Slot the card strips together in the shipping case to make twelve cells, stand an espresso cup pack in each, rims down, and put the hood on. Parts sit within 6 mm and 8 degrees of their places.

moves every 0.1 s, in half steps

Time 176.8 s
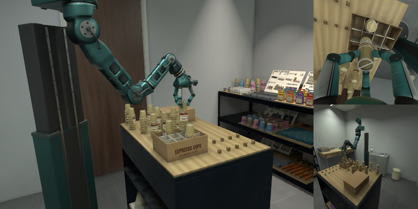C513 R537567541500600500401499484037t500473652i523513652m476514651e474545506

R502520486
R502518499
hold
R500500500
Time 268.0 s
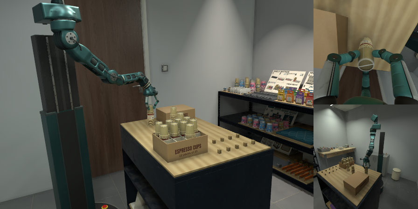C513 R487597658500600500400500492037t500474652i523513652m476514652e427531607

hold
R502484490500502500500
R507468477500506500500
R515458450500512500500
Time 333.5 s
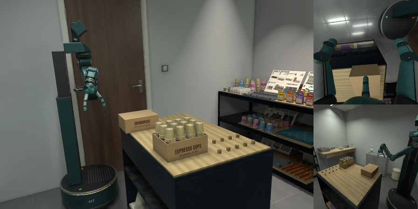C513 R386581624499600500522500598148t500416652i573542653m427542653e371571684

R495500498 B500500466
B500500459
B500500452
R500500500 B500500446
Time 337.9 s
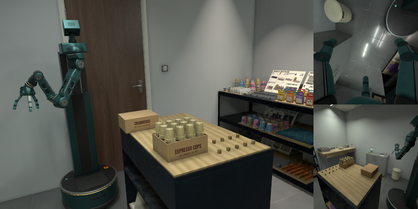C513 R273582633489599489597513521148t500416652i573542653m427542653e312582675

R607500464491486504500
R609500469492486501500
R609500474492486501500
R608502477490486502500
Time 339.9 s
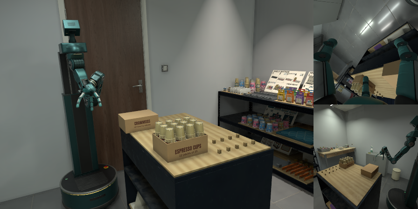C513 R388582623504591458577524559148t500416652i573542653m427542653e369585686

R606502528499486494500
R605500530499488492500
R605500530497488493500
R600500528497488493500
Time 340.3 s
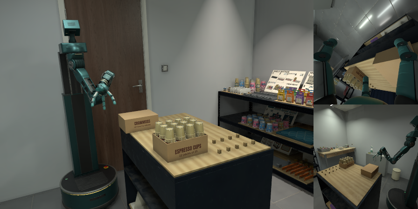C513 R411582629511590458573522565148t500416652i573542653m427542653e378582690

R587500525499488494500
R572500521499492494500
R552500514500494496500
R534500509499496498500
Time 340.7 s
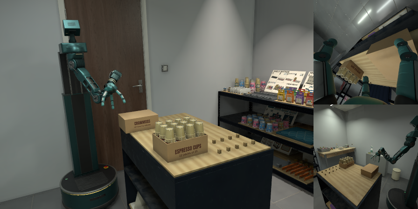C513 R424582633516589458570520569148t500416652i573542653m427542653e384579692

R518500505499496498500
hold
hold
hold
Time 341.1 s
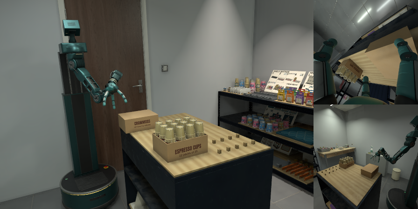C513 R426582633517589458569520569148t500416652i573542653m427542653e385579693

hold
hold
hold
R497510499508498488500
R497520497516494476500
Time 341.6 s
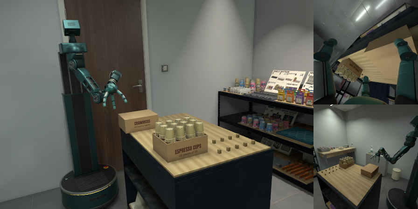C513 R426584633523589461569513571148t500416652i573542653m427542653e384579692

R495526498521494469500
R495526498521494469500
R495526498521494469500
R497526497521494469500
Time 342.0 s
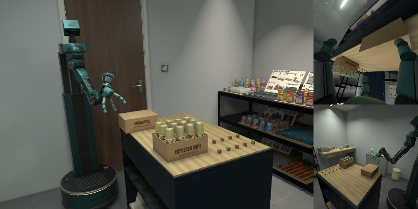C513 R426589633544586476566487574148t500416652i573542653m427542653e376583689

R497526499526496471500
R497524499531498476500
R497524497532500477500
R497524497532500477500
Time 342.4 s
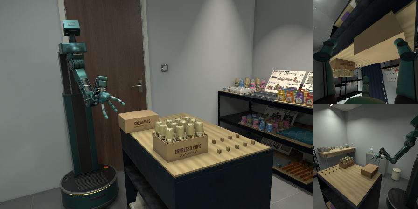C513 R426594634559580494561460569148t500416652i573542653m427542653e369585685

R497524497532500477500
R497522499532500479500
R497524499532500479500
R497524497532500479500
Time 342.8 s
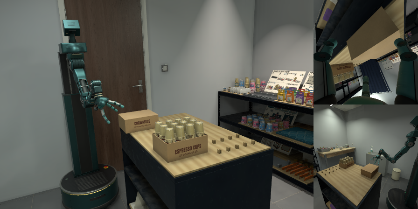C513 R426599634571569511552437557148t500416652i573542653m427542653e363585682

R497526497532498479500
R497526499532498479500
R497526499532500479500
R499526498532500479500
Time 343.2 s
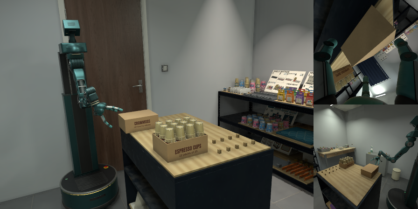C513 R425604634581553526541418540148t500416652i573542653m427542653e358585679

R499526498532498477500
R497528499531498476500
R497528499529500476500
R497528499528502474500
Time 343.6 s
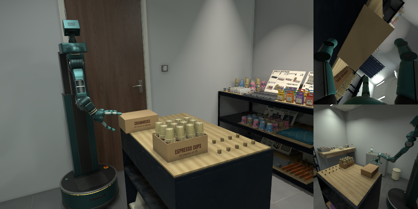C513 R426609634588531537525405521148t500416652i573542653m427542653e355585677

R500526500528500474500
R501526502527500477500
R508518503519500483500
R513512505509502491500
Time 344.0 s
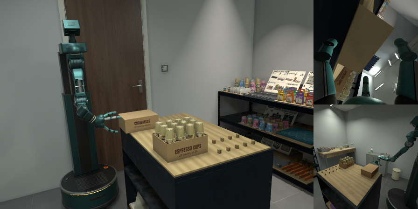C513 R427613634591511540510401504148t500416652i573542653m427542653e353584674

R511506506
hold
hold
hold
hold
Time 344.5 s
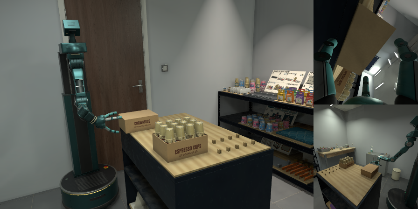C513 R427613635591511540510401504148t500416652i573542653m427542653e353584674

hold
R511502504
R524502509500498500500
R530504513
R530504513
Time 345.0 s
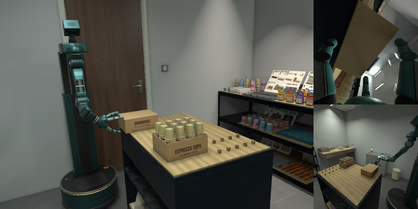C513 R431614637591511540510401504148t500416652i573542653m427542653e355584674

R527504512
R522502510
hold
hold
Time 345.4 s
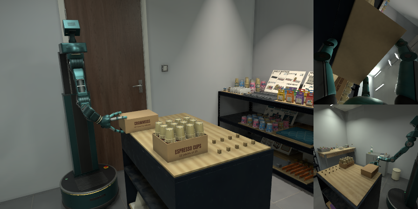C513 R436614639591511540510401504148t500416652i573542653m427542653e357584675

R500500500
Rt500505500i496498500m504498500
hold
Rt500505500
Rt500503500i497498499m503498499
Rt500503500m503498500
Rt500503500i497498500m504498500
Rt500498500i496498500m504498500
Ri495497500m504498500
Rm504497500
Ri495497500m505497500
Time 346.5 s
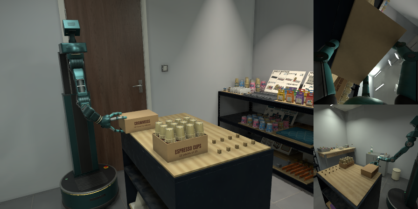C513 R436614639591511540510401504134t500420652i563537652m436537652e357584675

Ri495497500m505497500
Ri495497500m505497500
Ri494497501m506497501
Ri494496501m506497501
Rm506496501
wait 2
R500504500500500500500
hold
Ri498499500
hold
Rm506497500
Rt500502500i498499501m502499501
Rt500509501i492495502m507496502
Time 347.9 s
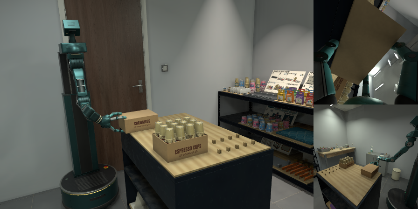C513 R436614638591510540509401504130t500420652i561535652m440535652e357584675

Rt500513502i486492502m513493502
Rt500515502i483490501m517490501
hold
Ri484491501
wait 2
R505484502
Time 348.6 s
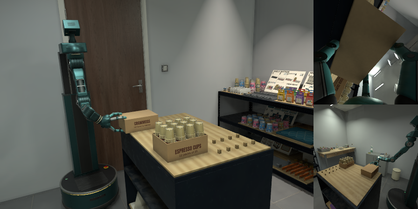C513 R436614639591510540509401504125t500422652i559534652m441534652e357584675

R512464503
R528438509500498500500
R540422515500496500500
R548410520499496498500
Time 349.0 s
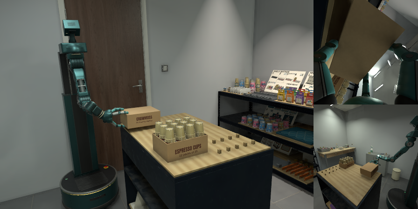C513 R441603640590511541510401504122t500420651i556532653m445532653e360583676

R550408519499496498500
R552406519501496497500i489493501m510494501
R552408519502496499500
R550410519502496499500
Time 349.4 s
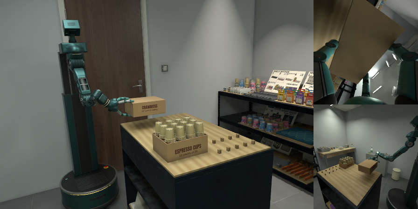C513 R451584644589511543510401505121t500420651i555532653m445532653e367579673

R547414518499496498500
R540426517499496498500
R532438514501496497500i490493500m509493500
R524456509i490492500m509493500
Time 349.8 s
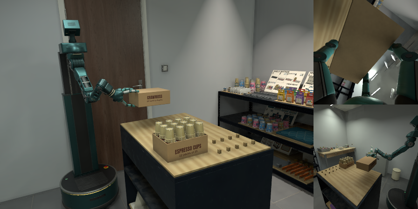C513 R460568648588511546510401505121t500420651i555532653m445532653e374573670

R515470504t500517503i490492500m509493500
R508486503i490492500m509493500
Ri490492500m509493500
Ri491492500m509493500
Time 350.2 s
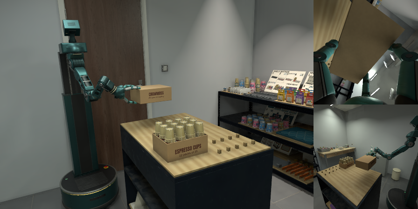C513 R462564649588510546509401505121t500420651i555532653m445532653e376571669

Ri491492500m509492500
Ri491492500m509492500
Ri491491500m509492500
R497498499i491491501m508492501
Ri491491501m508492501
Ri491491500m508492500
R500500500i491491500m508492500
Ri491491500m508491500
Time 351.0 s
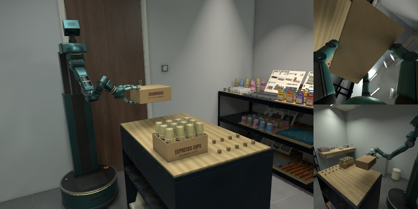C513 R462564648588510546509401505121t500420651i555532653m445532653e376571669

Ri491491500m508491500
Ri491491500m508491500 B499500495
Ri491491500m508491500 B498500483
Ri492490500m508491500 B496500465
R497498497i492490500m508491500 B493500449
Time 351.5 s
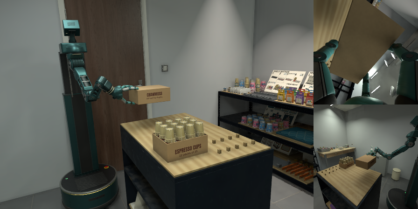C513 R458565643590510542509401504121t500420651i555532653m445532653e373571667

R494498496i492490501m507491501 B491500437
R495498498i492490501m507491501 B491501431
Ri492490501m507491501 B491501431
Ri492490500m507491500 B492501437
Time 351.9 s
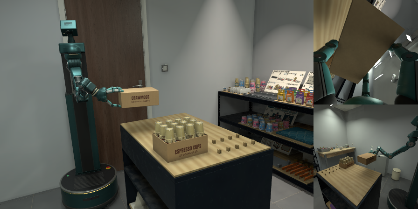C513 R439564625596510527510401503121t500420651i555532653m445532653e357571663

Ri492490500m507491500 B493500449
Ri492490500m507491500 B495500465
R503500501i492490500m507491500 B498500483
R503500503i492490500m507491500 B503500496
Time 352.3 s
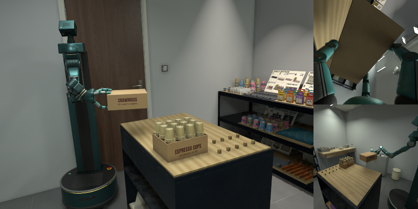C513 R422564614599510513510401501121t500420651i555532653m445532653e348571662

R505500502i492490500m507491500 B510500501
R504502498i493490500m507491500 B519500501
Ri493490500m506491500 B528500501
Ri493490500m506491500 B537500500
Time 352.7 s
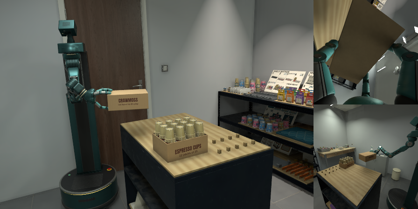C513 R424564608599510513510401502121t500420651i555532653m445532653e350571655

Ri493490501m506491501 B545500500
Ri493490501m506491501 B551500500
Ri493490501m506491501 B557500500
Ri493490500m506491500 B563500500
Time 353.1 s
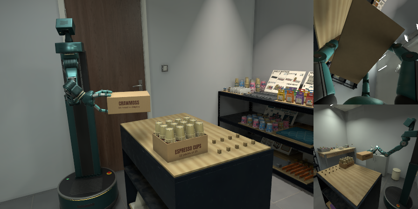C513 R428564587599510513510401502122t500420651i555532653m445532653e354571635

Ri493490500m506491500 B567500500
Ri493490500m506491500 B570500500
Ri493490501m506491500 B573500499
Ri493490501m506491500 B574500499
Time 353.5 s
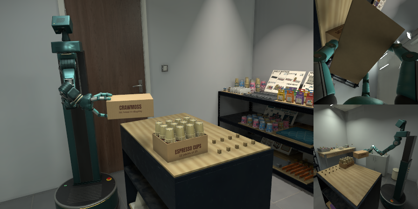C513 R433564559599510513510401501121t500420651i555532653m445532653e359571607

Ri493489500m505491500 B575500500
Ri493489500m505491500 B573500500
Ri493489500m505491500 B571500500
Ri494490501m505491501 B567500500
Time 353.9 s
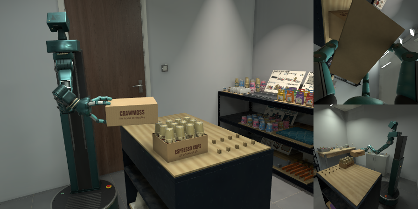C513 R439565528599510513510401501121t500420651i555532653m445532653e365571577

Ri494490501m505491501 B563500500
Ri494490501m505490501 B557500500
Ri493489500m505490500 B551500500
Ri493489500m505490500 B544500500
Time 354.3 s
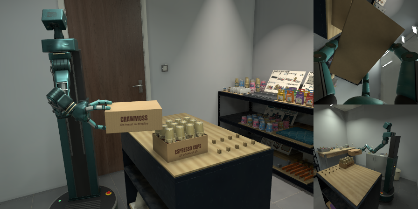C513 R444565504599510513510401501122t500420651i556532653m445532653e370571553

Rt500518503i493489500m505490500 B537500500
Ri494490500m505491500 B528500500
Ri494490500m505491500 B520500500
Ri494490500m505490500 B511500500
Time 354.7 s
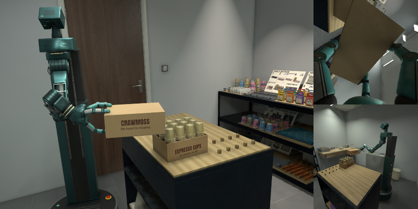C513 R447565492599510513510401501122t500420651i556532653m445532653e373571541

Ri493489501m505490501 B505500505
Ri493489501m505491501 B505500518
Ri493489501m505491501 B510500537
R504500500i493489500m506490500 B515501553
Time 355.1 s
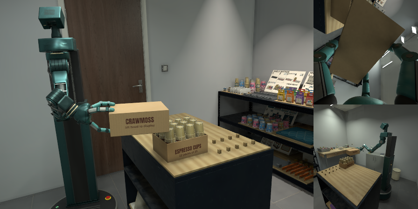C513 R453564495598510518510401502122t500420651i555532653m445532653e377571539

Ri493489500m506490500 B517501561
R505504498i493489500m506490500 B517501558
Ri494490500m505491500 B514501547
Ri494490501m505491501 B509500530
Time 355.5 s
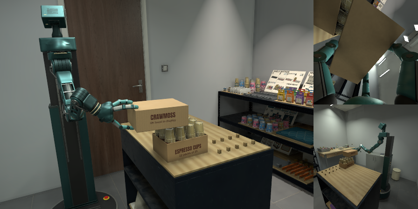C513 R475565506594510534510401503121t500420651i555532653m445532653e391571538

R495496502i494489501m505491501
R493496499i493489501m505491501
Ri493489500m506490500
Ri493489500m506490500
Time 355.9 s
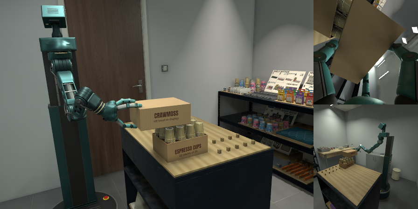C513 R476564508593510536509401504122t500420651i556532653m445532653e393571538

Ri493489500m505490500
Ri494490500m505491500
Ri494490500m505491500
Ri494490500m505491500
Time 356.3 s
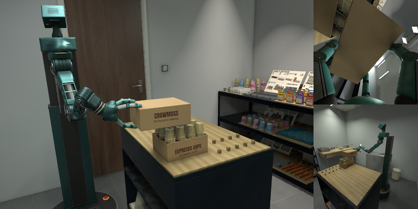C513 R476564508593510535510401504122t500420651i556532653m445532653e393571538

Ri493489501m505491501
Ri493489501m505491501
Ri493489501m505491501
R512502508i493489500m506490500
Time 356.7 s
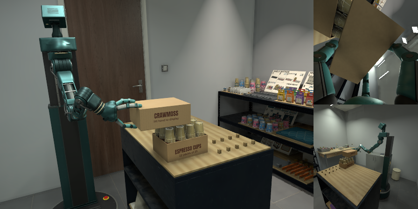C513 R476564508593510535510401504122t500420651i555532653m445532653e393571538

R528504518501498497500i493490500m506490500
R549506533501496497500i493490500m505490500
R567508543501494497500i494490500m505491500
R577510547i494490501m505491501
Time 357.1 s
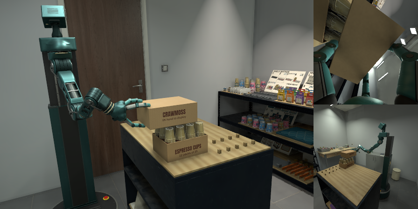C513 R487566515592509539508400503122t500420651i556532653m445532653e398570541

R576510548501496497500i493489501m505491501
R567508543501496497500i493489501m505491501
R555506535501496497500i493489500m505490500
R536510523i493489500m505490500
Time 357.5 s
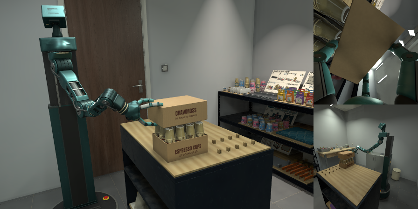C513 R501568523591507541507400503121t500420651i555532653m445532653e405568544

R519514513i493490500m505490500
R507510506i494490500m505491500
Ri494490500m505491500
Ri493489501m505491501
Ri493489501m505491501
Ri493489501m505491501
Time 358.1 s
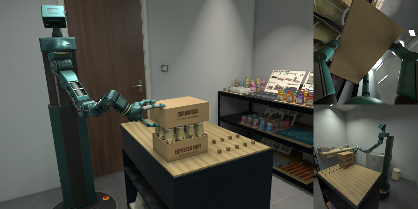C513 R502569524591507541507400503122t500420651i555532653m445532653e406568546

Ri493490500m505490500
Ri493490500m505490500
Ri493490500m505490500
Ri494490500m505491500
Ri494490500m505491500
Ri493489501m505491501
Ri493489501m505491501
Ri493489501m505491501
Ri493490500m505491500
R501498502i493490500m505491500
Ri493490500m505491500
Ri494490500m505491500
Ri494490501m505491501
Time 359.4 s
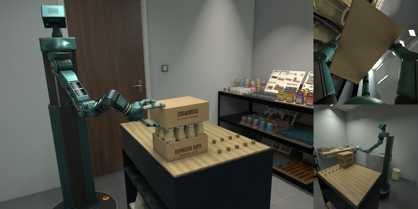C513 R502569525591507541507400503122t500420651i556532653m445532653e406568546

R499504498500498500500i493490501m505491501
R498518496i493489501m505491501
R495532493i493489500m505491500
R491546495503500497500i493489500m505491500
